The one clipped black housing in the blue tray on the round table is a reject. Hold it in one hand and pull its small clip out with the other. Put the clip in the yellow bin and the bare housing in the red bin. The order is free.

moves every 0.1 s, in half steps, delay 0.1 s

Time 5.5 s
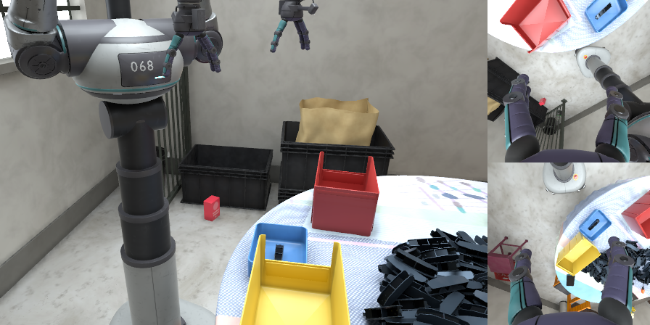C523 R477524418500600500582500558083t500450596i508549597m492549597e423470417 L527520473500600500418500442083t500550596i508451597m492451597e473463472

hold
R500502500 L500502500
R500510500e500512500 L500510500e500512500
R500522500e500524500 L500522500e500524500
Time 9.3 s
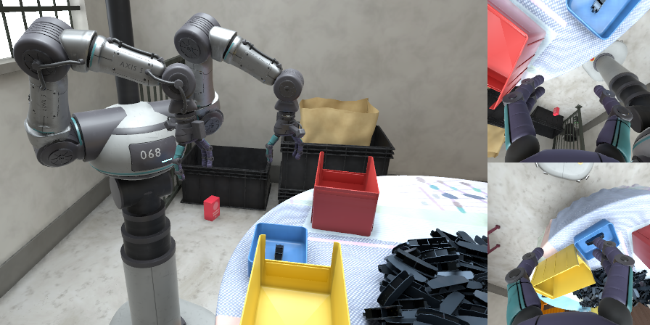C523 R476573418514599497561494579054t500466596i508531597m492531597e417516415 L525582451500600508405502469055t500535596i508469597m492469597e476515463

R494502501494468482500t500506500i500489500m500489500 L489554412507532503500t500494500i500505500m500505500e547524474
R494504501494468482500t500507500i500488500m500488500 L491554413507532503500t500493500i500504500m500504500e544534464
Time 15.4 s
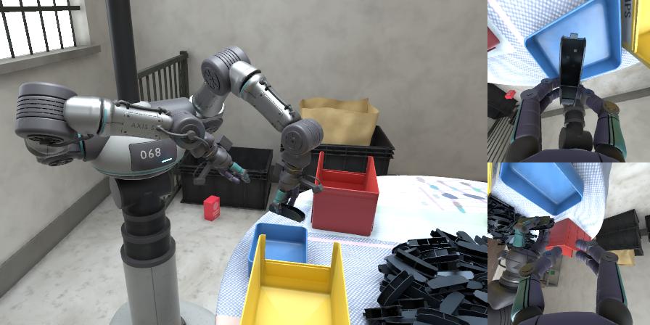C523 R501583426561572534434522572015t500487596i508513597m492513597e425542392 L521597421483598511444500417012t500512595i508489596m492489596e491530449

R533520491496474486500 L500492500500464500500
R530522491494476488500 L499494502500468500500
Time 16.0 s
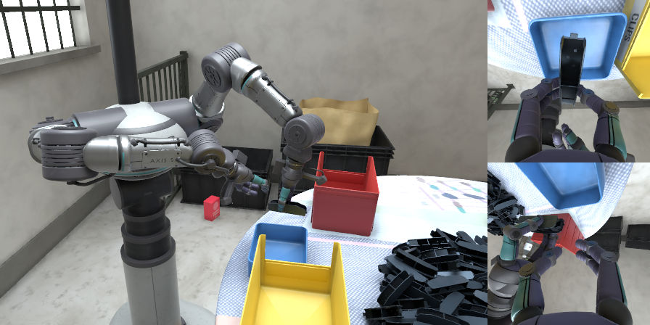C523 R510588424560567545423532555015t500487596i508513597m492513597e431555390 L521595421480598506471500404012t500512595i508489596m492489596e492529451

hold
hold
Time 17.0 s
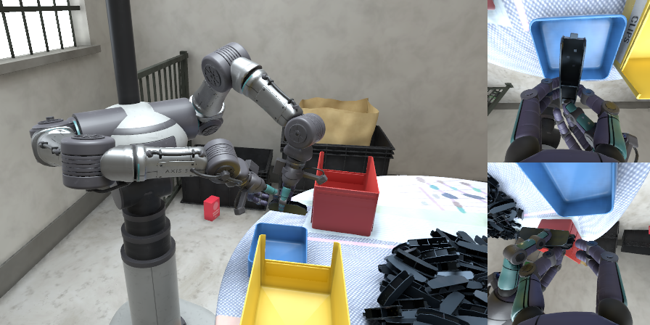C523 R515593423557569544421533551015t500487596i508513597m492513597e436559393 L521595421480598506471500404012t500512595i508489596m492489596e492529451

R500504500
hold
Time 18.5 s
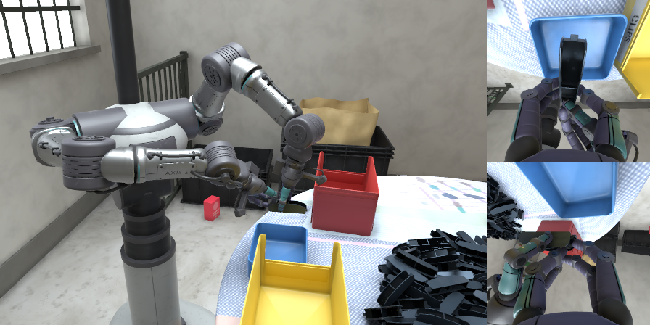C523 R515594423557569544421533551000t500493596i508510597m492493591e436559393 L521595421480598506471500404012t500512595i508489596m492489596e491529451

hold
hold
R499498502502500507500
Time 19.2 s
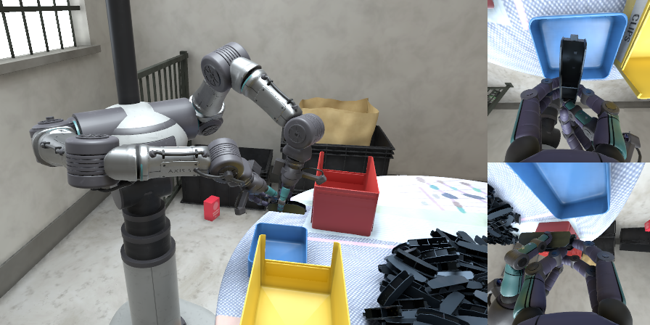C523 R515593423552572545419525552000t500493596i508509597m492493591e437559395 L521595421480598506471500404012t500512595i508489596m492489596e491529451

R492492504502500510500
R493492502501500506500t500522485i500478489m500496497
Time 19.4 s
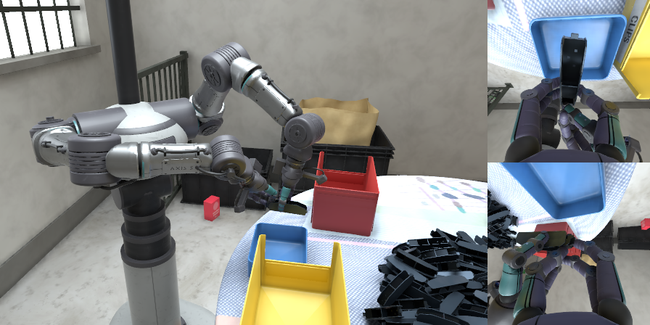C523 R514592423548574546418521553000t500494596i508511597m492493591e438558396 L521595421480598506471500404012t500512595i508489596m492489596e492529451

R493492502t500515492i500484494m500501501
R492492504t500513492i500485494m500502501
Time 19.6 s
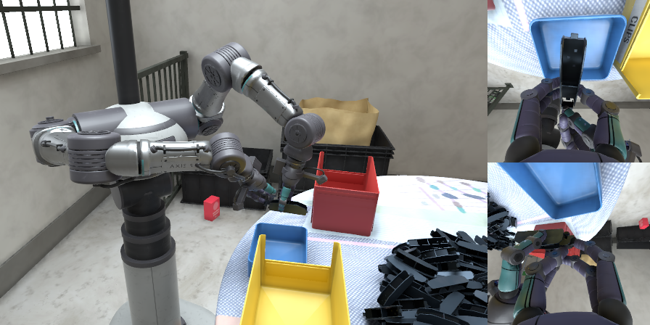C523 R513591423548575546417520553000t500494596i508511597m492493591e438558396 L521595421480598506471500404012t500512595i508489596m492489596e492529451

R490488502t500514493 Lt500472482m500525484
R487486503
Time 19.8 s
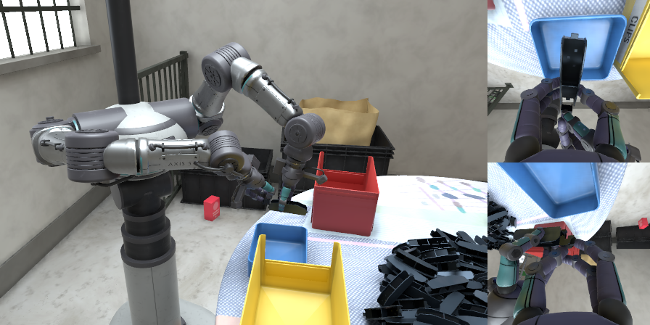C523 R512591423548575546417520553000t500494596i508511598m492495592e437557395 L521595421480598506471500404012t500512595i508489596m492489596e492529451

R486484504
R491490505
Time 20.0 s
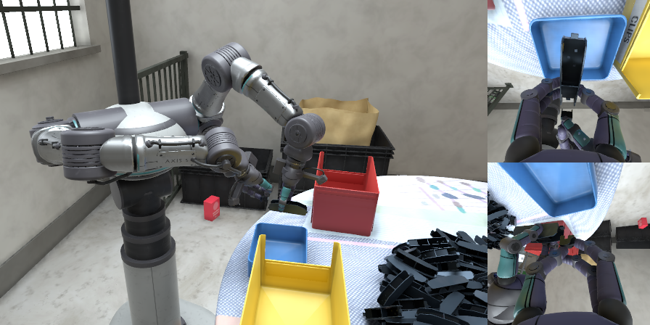C523 R511589424548575546417520553000t500494596i508511598m492495592e436556394 L521595421480598506471500404012t500512595i508489596m492489596e492529451

hold
hold
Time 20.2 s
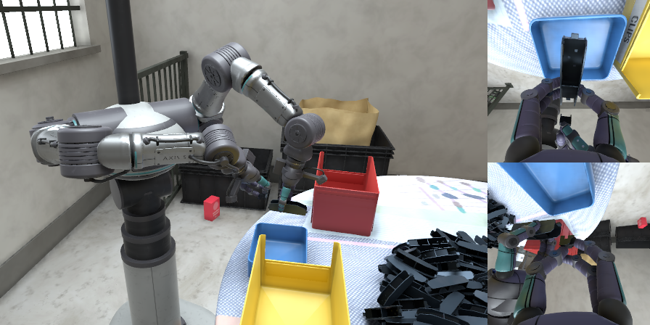C523 R510588424548575546417520553000t500494596i508511598m492495592e435555394 L521595421480598506471500404012t500512595i508489596m492489596e492529451

hold
R501498493502506501500 L504496508
R501498486500512503500 L513492518500504500500
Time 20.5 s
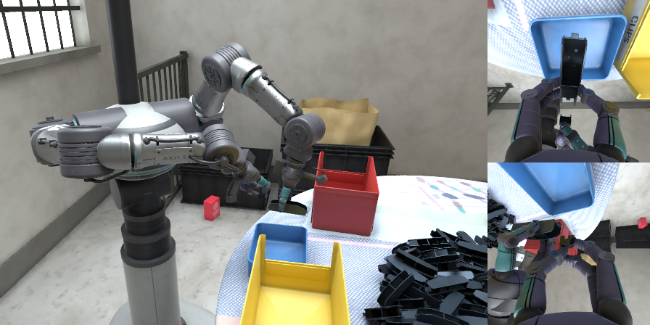C523 R510588424548575546417520553000t500494596i508511598m492495592e435555394 L521595421480598506471500404012t500512595i508489596m492489596e492529451

R503498474499520504500 L523488532498508499500
R504498467499528504500 L533482542498510496500
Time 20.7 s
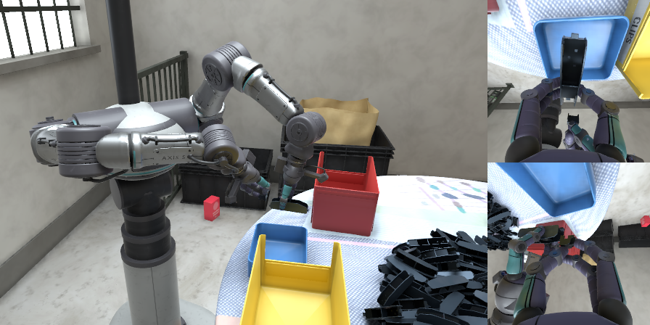C523 R511588423549575544420519556000t500494596i508511598m492495592e435554394 L523594423480598506470500405012t500512595i508489596m492489596e492528452

R504498460499534504500 L538478551497512495500
R504498457499536504500 L541478554497512495500
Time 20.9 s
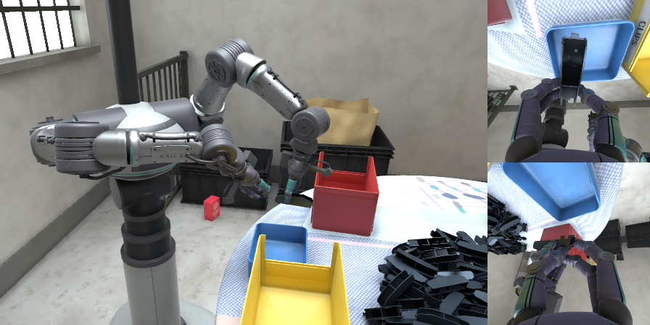C523 R511588419552576539425518564000t500494596i508511598m492495592e434552394 L526593427482598506467499406012t500512595i508489596m492489596e494526454

R505498455501538506500e494486501 L541480554498514496500
R504498457499536507500e497486503 L540484553498514496500
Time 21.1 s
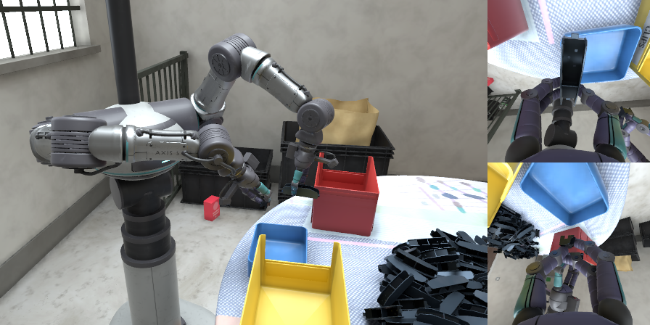C523 R512588414555577531434517574000t500494596i508511598m492495592e433550394 L531590433484599505462499407012t500512595i508489596m492489596e495524458

R504498457499536507500e501486506 L541488554497514495500
R505498458498536506500 L543494555497514495500
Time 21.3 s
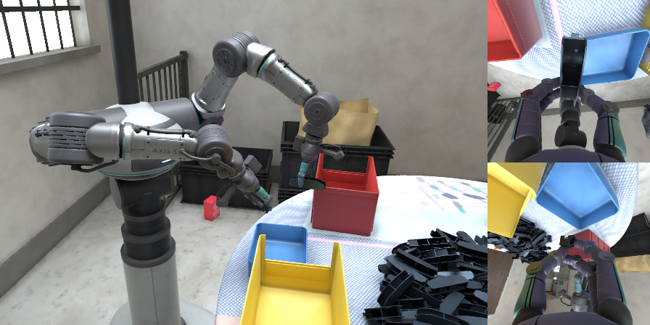C523 R512588409557579524445515582000t500494596i508511598m492495592e432549394 L535588438486599505457499410012t500512595i508489596m492489596e497523461

R507498457498536506500 L543498555497516495500
R504498457499536507500 L542498557498516493500
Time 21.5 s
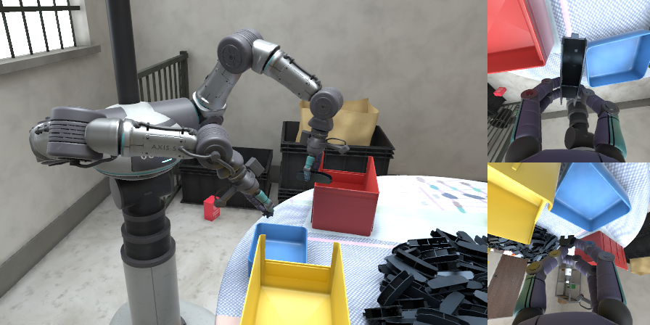C523 R513588404558580516456514589000t500494596i508511598m492495592e433547395 L540588444488599504453498412012t500512595i508489596m492489596e500522465

R504498457501536506500 L542498557498516493500
R505498458499538504500 L543500555497516495500
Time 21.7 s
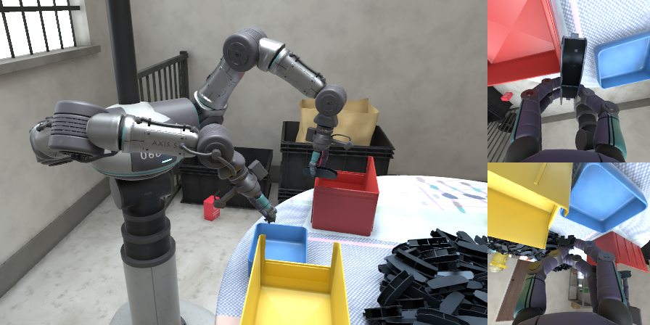C523 R513588399557582507468514594000t500494596i508511598m492495592e433546396 L545588450490599504447498415012t500512595i508489596m492489596e502521468

R507498457498538506500 L545500556497514495500
R507498457499536507500 L545500556497514495500
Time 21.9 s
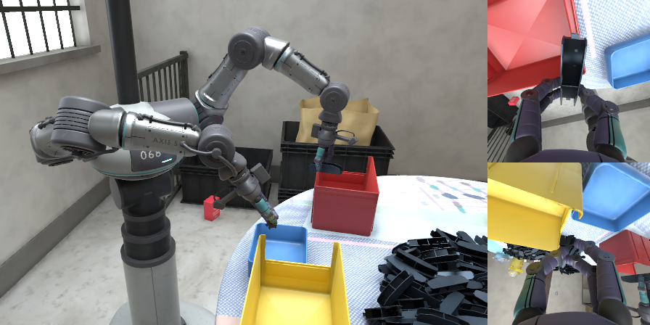C523 R514587395556583499482513597000t500494596i508511598m492495592e435544398 L549588456493600503442498418012t500512595i508489596m492489596e505521472

R504498457499536507500 L543498555497516495500
R505498458499536507500 L542500557499516494500
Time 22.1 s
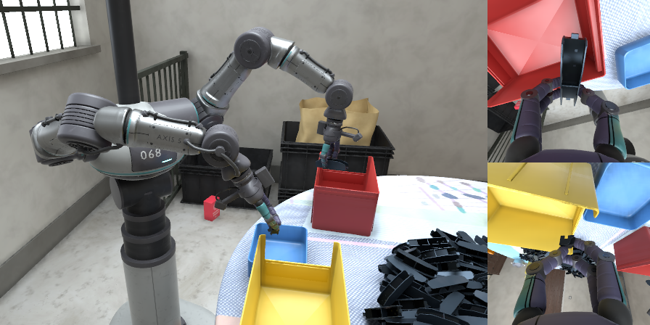C523 R515587390554584492495513599000t500494596i508511598m492495592e437544400 L554588462495600502438498422012t500512595i508489596m492489596e508521476

R505498458499534504500 L541500554499514494500
R506500461499532504500 L538500548497514495500
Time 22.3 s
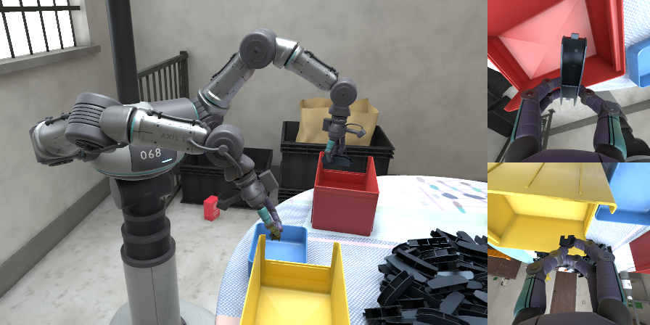C523 R515587385550585484508514599000t500494596i508511598m492495592e439545402 L559588469497600502433499426012t500512595i508489596m492489596e511522480

R504500470499524504500 L527498537498510496500
R502498481500516503500 L517500524500506497500
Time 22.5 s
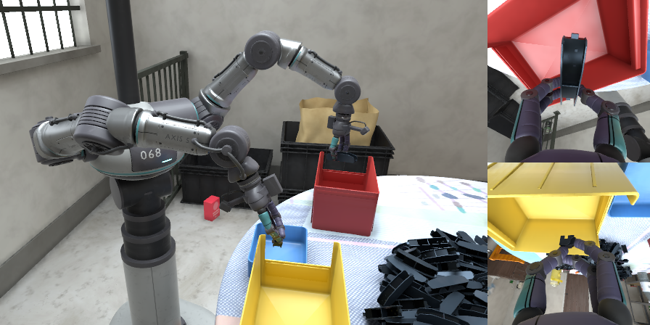C523 R516587380545586477522514597000t500494596i508511598m492495592e443548404 L564588475499600501429500430012t500512595i508489596m492489596e514524485

L508500512498504499500
R501498498500502500500
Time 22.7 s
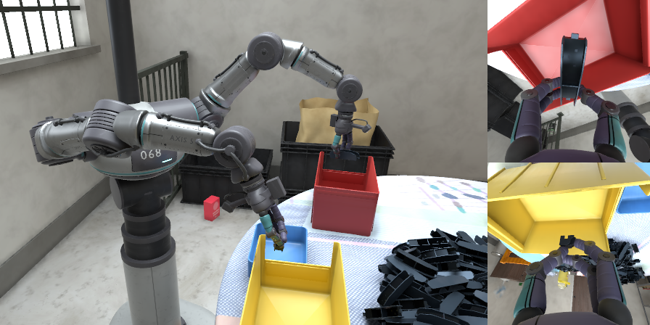C523 R516587378543587475526514596000t500494596i508511598m492495592e444549405 L565588477500600501428500431012t500512595i508489596m492489596e514524486

hold
hold
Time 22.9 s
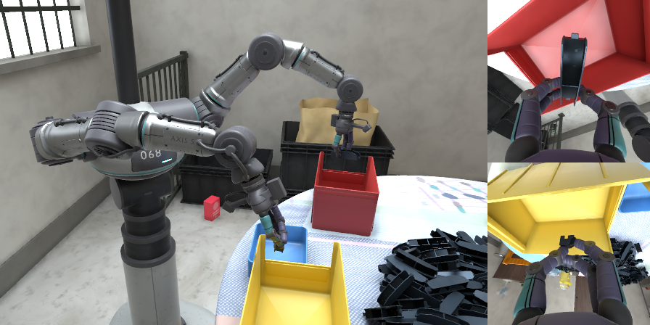C523 R516587378543587475526514595000t500494596i508511598m492495592e444549405 L566588477500600500427500432012t500512595i508489596m492489596e515524486

R497508500 L500512500
R497516500 L500530500
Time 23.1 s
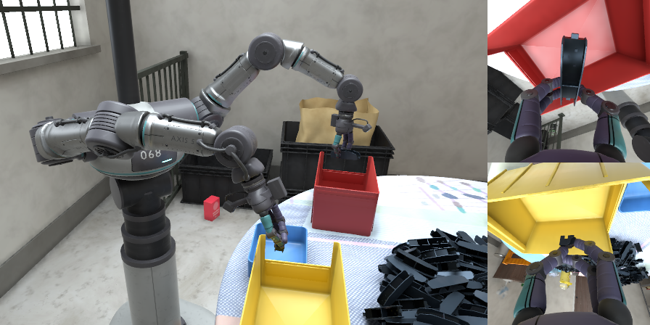C523 R516587378543587475526514595000t500494596i508511598m492495592e444549405 L566588477500600500427500432012t500512595i508489596m492489596e515525486

R500528500 L498552499
R500538500 L498570499e524524502
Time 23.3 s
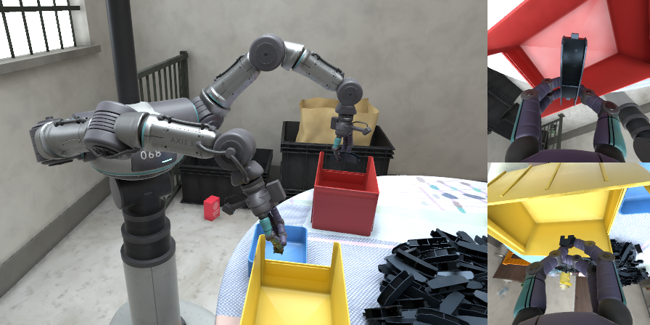C523 R516589378543587475526514595000t500494596i508511598m492495592e444550405 L566591477500600500427500432012t500512595i508489596m492489596e516525486

R499544502 L501580498
R499544502 L500582500
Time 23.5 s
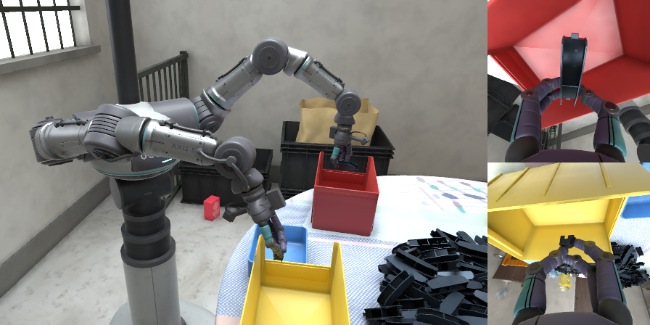C523 R516594378543587475526514595000t500494596i508511598m492495592e444552404 L566601477500600500427500431012t500512595i508489596m492489596e520530486

R499544502 L500582500
R499542502 L500576500
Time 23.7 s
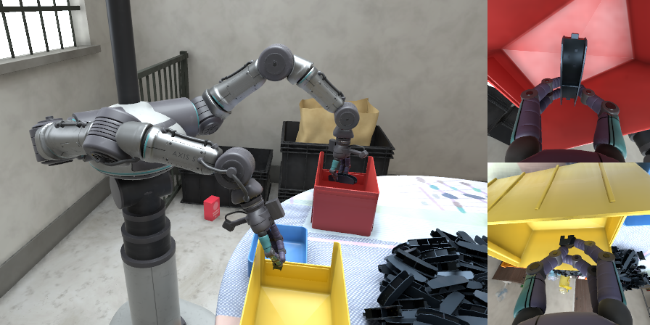C523 R516599378543587475526514595000t500494596i508511598m492495592e444553403 L566610477500600500427500431012t500512595i508489596m492489596e523534485

R499532502 L500558500
R500522500 L500538500
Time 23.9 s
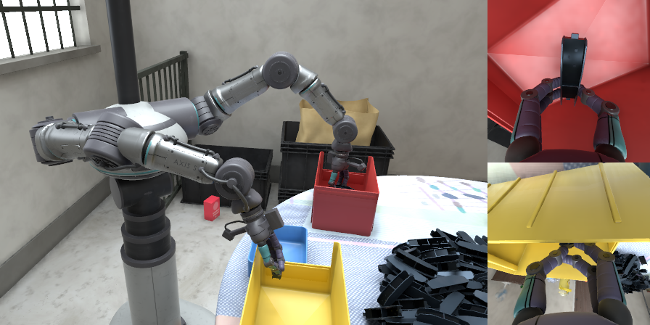C523 R516603378543587475526514595000t500494596i508511598m492495592e444555403 L566618477500600500427500431012t500512595i508489596m492489596e526538484

R500510500 L500520500
hold
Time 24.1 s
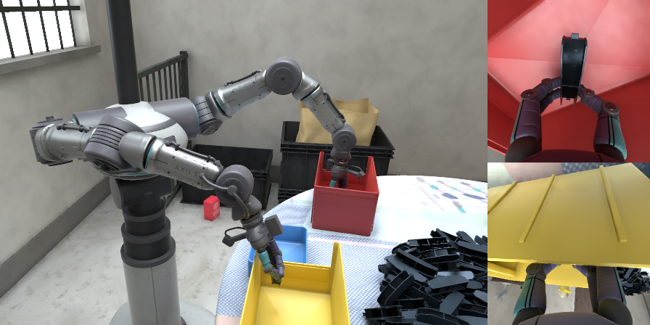C523 R516605378543587475526514595000t500494596i508511598m492495592e445556403 L566620477500600500427500431012t500512595i508489596m492489596e526539484

hold
hold
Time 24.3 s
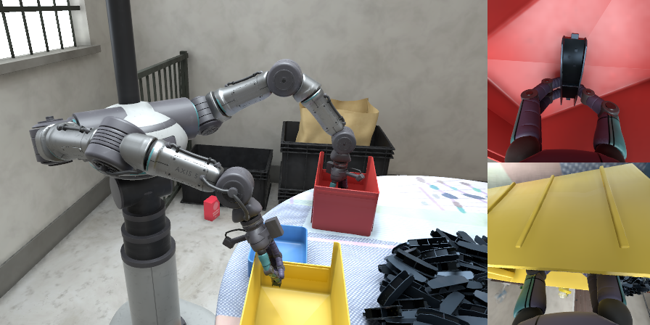C523 R516605378543587475526514595000t500494596i508511598m492495592e445556403 L566621477500600500427500431012t500512595i508489596m492489596e526540484

hold
Rt500511494i500488495 Lt500478488i500521488m500520489
Rt500504498i500496499 Lt500492497i500508497m500507497
Rt500499500i500501500 Lt500501500i500499500m500499500
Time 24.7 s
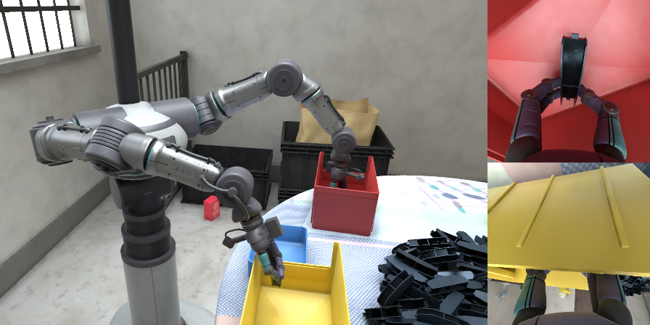C523 R516605378543587475526514595000t500494596i508511598m492495592e445556403 L566621477500600500427500431012t500513595i508489596m492489596e526540484

Rm500501500
Rt500499500i500501500m500502500 Li500499500m500499500
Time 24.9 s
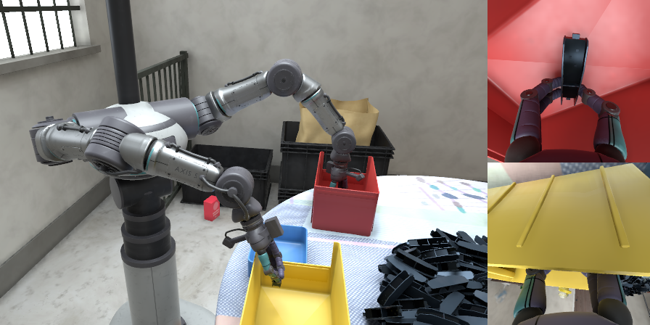C523 R516605378543587475526514595000t500493596i508512598m492495592e445556403 L566621477500600500427500431014t500514596i508489596m492489596e526540484

Rt500498500 Lt500500499i500499500
Rt500496500i500503500m500505501 Lt500502500i500498500m500498500
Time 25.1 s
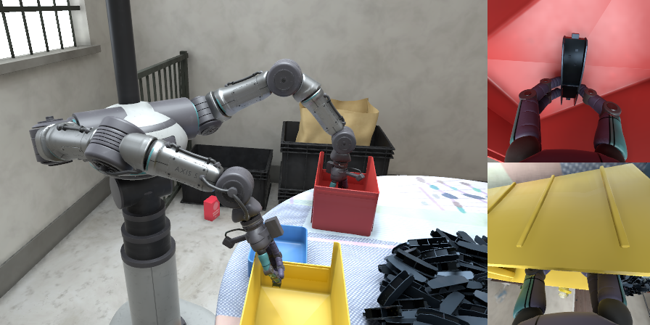C523 R516605378543587475526514595000t500493596i508513598m492495591e445556403 L566621477500600500427500431016t500515596i508487597m492487596e526540484

Rt500492500i500505499m500512503 Lt500507500i500493500m500493500
Rt500490500i500507499m500518505 Lm500493500
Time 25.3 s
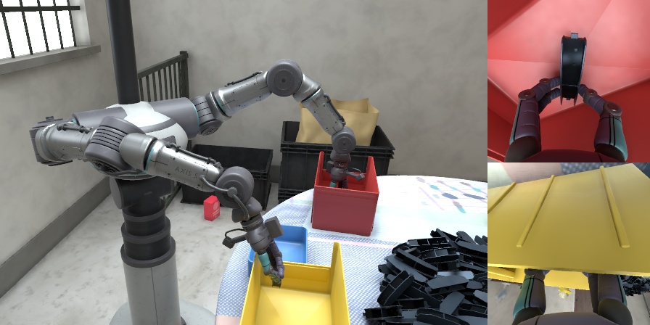C523 R516605378543587475526514595001t500493596i508513598m492495591e445556403 L566621477500600500427500431018t500515595i508487597m492487596e526540484

Rt500492500i500505499m500517504
Ri500502500m500512503 Lt500501500
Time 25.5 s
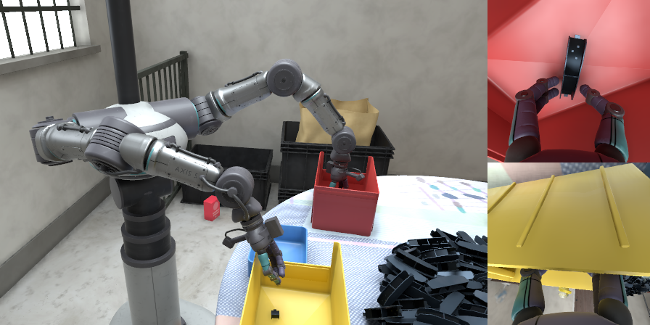C523 R516605378543587475526514595012t500487596i508517597m492504594e445556403 L566621477500600500427500431026t500520595i508482597m492483597e526540484

Ri500499500m500507502
Ri500498500m500504501 L498498499
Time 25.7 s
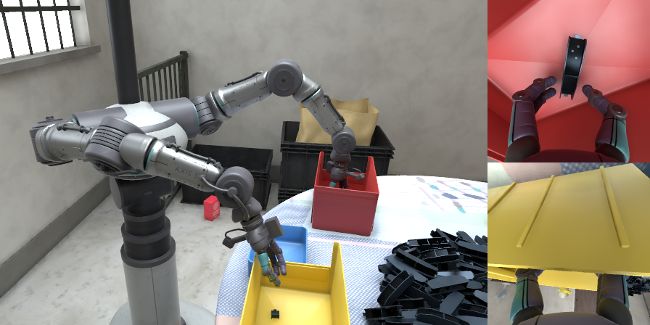C523 R516605378543587475526514595023t500483596i508519597m492514596e445556403 L566621477500600500427500431030t500521595i508480597m492480597e526540484

R500492500 L498486499
R500482500 L500470500
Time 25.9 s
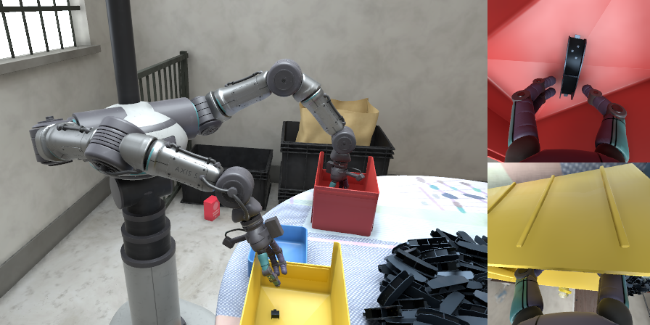C523 R516605378543587475526514595024t500482596i508518597m492516597e445556403 L566621477500600500427500431030t500521595i508480597m492480597e526540484

R499466502 L499448502
R497454500 L499430502
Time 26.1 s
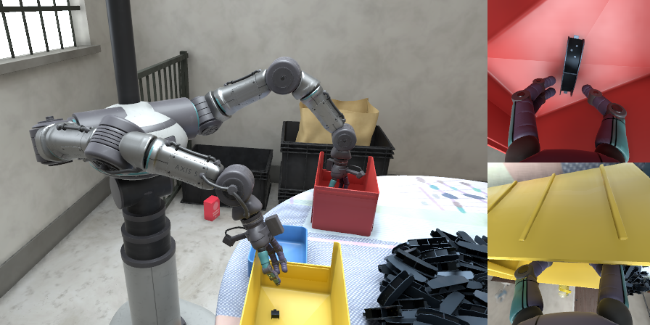C523 R516604378543587475526514595024t500482596i508518597m492517597e445555403 L566618477500600500427500431030t500521595i508480597m492480597e525538484

R497448500 L500416500
R496446502 L498412499
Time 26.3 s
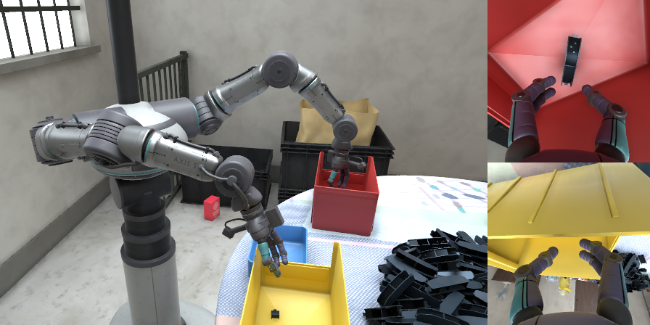C523 R515599378543587475526514595024t500482596i508518597m492517597e444552403 L566611477500600500427500431030t500521595i508480597m492480597e523534485

R487450507e482470493 L492414501
R477458512 L485420503
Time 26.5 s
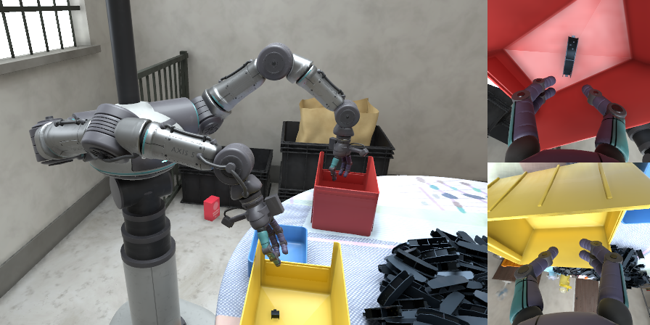C523 R515593378543587475526514595024t500482596i508517597m492517597e443550404 L566601477500600500427500431030t500521595i508480597m492480597e519529485

R469466516 L471432505
R467472519 L458444507
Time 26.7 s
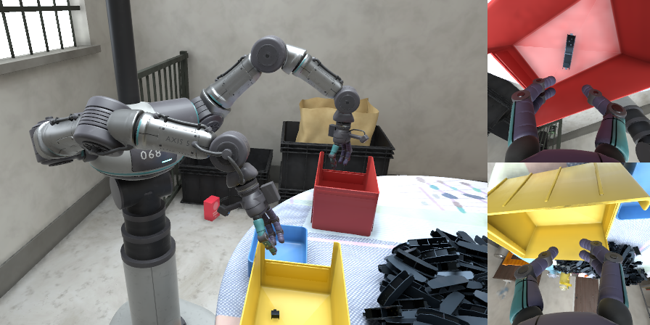C523 R513589380543587475526514595024t500482596i508517597m492517597e440546403 L564593477500600500427500431030t500521595i508480597m492480597e515525486

R472480516 L461462507
R481486511 L471478505
